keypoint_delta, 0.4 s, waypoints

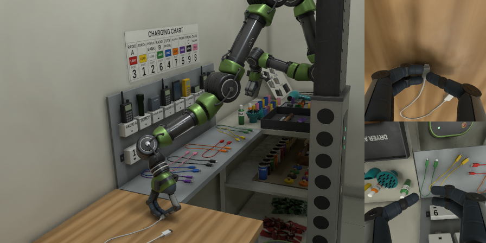R 347 446 2014, -20 97 11, -48 0 -88, 21, tips 0 -20 130, 12 18 131, -12 18 131. L -101 639 1117, -8 99 -12, 82 0 -57, 4, tips 0 10 127, 12 -11 131, -12 -11 131. Base. Camera 646, -2 27 96, 100 6 0

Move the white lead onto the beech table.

R501500500499501501499500501t500499500i500501500m500500500 L501502501496499502504499497t500489492i500509495m500510495 B500500500
